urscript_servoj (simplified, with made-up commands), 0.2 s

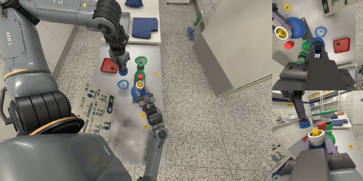R joints -3 -6 -33 101 -39 -13 3, 383 224 953, 33 94 0, 94 -33 0, 47. L joints 140 69 -133 128 -84 15 -22, 364 364 1030, 0 0 -100, -26 97 0, 20. Torso joints 399. Base. Head 49 67. Camera 198 44 1507, 25 29 -92, 76 -65 0
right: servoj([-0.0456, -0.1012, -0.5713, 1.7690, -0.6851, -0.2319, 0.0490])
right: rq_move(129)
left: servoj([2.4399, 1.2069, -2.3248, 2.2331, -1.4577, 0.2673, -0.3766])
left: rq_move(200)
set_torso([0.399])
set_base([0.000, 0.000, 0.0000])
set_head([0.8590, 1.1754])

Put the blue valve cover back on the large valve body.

right: servoj([-0.0452, -0.1007, -0.5712, 1.7676, -0.6846, -0.2303, 0.0466])
right: rq_move(156)
left: servoj([2.4756, 1.1402, -2.3141, 2.1995, -1.4545, 0.3355, 0.0348])
left: rq_move(254)
set_head([0.8569, 1.1750])
